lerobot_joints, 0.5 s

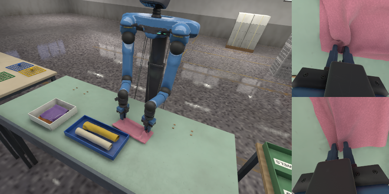R joints -26 16 91 -1 -106 -54, 486 -19 15, 2 -1 -100, 98 -18 2, 18. L joints -1 12 96 0 -108 -9, 504 207 15, 0 0 -100, -17 -99 0, 17. Torso joints 660. Base. Camera 1186 443 824, -76 -30 -58, -42 90 8
{"right_j1.pos": -26.2, "right_j2.pos": 15.6, "right_j3.pos": 90.9, "right_j4.pos": -0.8, "right_j5.pos": -105.6, "right_j6.pos": -53.8, "right_grip.pos": 19, "left_j1.pos": -1.2, "left_j2.pos": 11.9, "left_j3.pos": 95.8, "left_j4.pos": -0.1, "left_j5.pos": -107.8, "left_j6.pos": -8.6, "left_grip.pos": 18, "t1.pos": 659.6, "forward.pos": 0.0, "left.pos": 0.0, "turn_left.pos": 0.0}

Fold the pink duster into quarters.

{"right_j1.pos": -26.6, "right_j2.pos": 14.9, "right_j3.pos": 91.8, "right_j4.pos": -0.6, "right_j5.pos": -106.1, "right_j6.pos": -53.3, "right_grip.pos": 36, "left_j1.pos": -0.2, "left_j2.pos": 12.0, "left_j3.pos": 95.5, "left_j4.pos": 0.1, "left_j5.pos": -107.8, "left_j6.pos": -9.6, "left_grip.pos": 37, "t1.pos": 659.3, "forward.pos": 0.0, "left.pos": 0.1, "turn_left.pos": 0.0}
